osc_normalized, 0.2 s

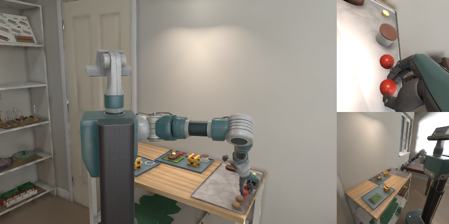R 111 -660 19, 2 4 -100, 35 -93 -3, 28, tips 15 25 124, 23 68 125, 6 68 125, -10 40 63, -22 39 58. Base. Camera -922 28 691, 95 -24 -22, -24 -97 3

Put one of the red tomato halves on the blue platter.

[0.000, 0.000, 0.000, 0.000, 0.000, 0.000, 0.73, 0.000, 0.000, 0.000, 0.000, 0.000, 0.000, 0.000, -0.006, 0.003, 0.000, 0.006, -0.004, 0.000, 0.000, 0.000, 0.000, 0.000, 0.000]
